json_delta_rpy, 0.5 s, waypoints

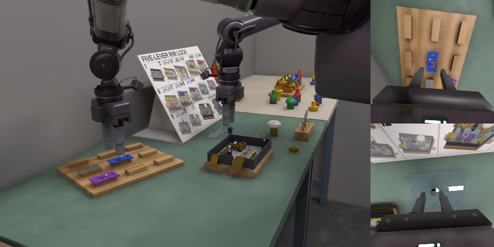R 539 -95 897, 0 0 -100, 38 -92 0, 34. L 534 325 912, 0 -1 -100, -100 -4 0, 42. Base. Camera -214 708 1208, 74 -61 -28, -64 -77 -2

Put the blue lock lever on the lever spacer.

{"right": {"position": {"x": -0.5, "y": -0.5, "z": 0.0}}, "left": {"position": {"x": 0.9, "y": 1.7, "z": -28.1}, "rotation": {"roll": 0.5, "pitch": -0.3, "yaw": -0.4}}, "base": {"forward": -0.1, "left": 0.0, "turn_left": 0.0}}
